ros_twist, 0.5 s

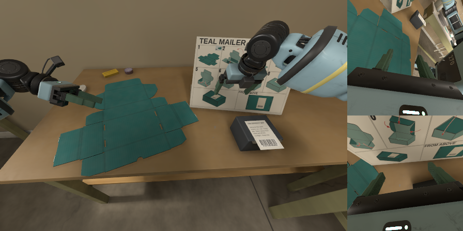R 637 -228 128, 31 0 -95, 1 -100 0, 110. L 547 266 150, -5 -90 -42, -83 -20 51, 60. Base. Head 0 48. Camera 226 1 438, 67 0 -74, 0 -100 0

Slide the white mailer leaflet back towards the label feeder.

right_twist: {linear: {x: 0.000, y: 0.000, z: 0.000}, angular: {x: 0.00, y: 0.00, z: 0.00}}
right_gripper: {position: 0.110}
left_twist: {linear: {x: 0.000, y: 0.000, z: 0.000}, angular: {x: 0.00, y: 0.00, z: 0.00}}
left_gripper: {position: 0.060}
cmd_vel: {linear: {x: 0.144, y: -0.078}, angular: {z: -0.537}}
head: {pan: 0.00, tilt: 0.00}
